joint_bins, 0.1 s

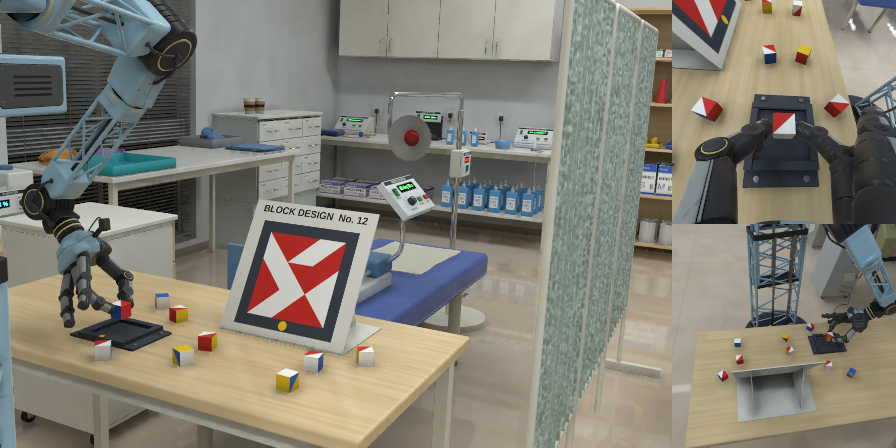R joints 12 93 40 93 93 -87 96, 547 29 70, -23 -70 -68, -96 27 5, 26, tips 0 -26 176, 30 108 171, 0 23 178, -30 106 171. Torso joints 770. Camera -815 -767 559, 95 23 -20, 24 -97 3

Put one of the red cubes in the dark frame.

128 129 128 127 128 128 128 19 128 128 128 128 128 128 128 128 128 128 128 128 128
